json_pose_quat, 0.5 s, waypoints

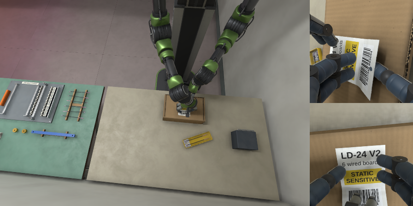R 506 -1 116, 5 0 -100, -1 -100 0, 40, tips 0 -29 145, 12 28 147, -12 28 146. L 439 3 107, 54 -25 -80, -83 -1 -56, 18, tips 0 20 146, 12 -15 146, -12 -16 147. Base. Camera 803 -155 995, -35 -4 -94, -9 100 -1
{"right": {"position": [0.506, -0.001, 0.116], "rotation": [0.002, -1.000, 0.003, -0.023], "gripper": 0.040, "thumb": [0.000, -0.029, 0.145], "index": [0.012, 0.028, 0.147], "middle": [-0.012, 0.028, 0.146]}, "left": {"position": [0.439, 0.003, 0.107], "rotation": [0.118, -0.649, 0.693, -0.292], "gripper": 0.018, "thumb": [0.000, 0.020, 0.146], "index": [0.012, -0.015, 0.146], "middle": [-0.012, -0.016, 0.147]}, "base": [0.000, 0.000, 0.000]}

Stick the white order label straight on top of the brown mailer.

{"right": {"thumb": [0.000, -0.028, 0.146]}, "left": {"gripper": 0.016, "thumb": [0.000, 0.017, 0.146]}}
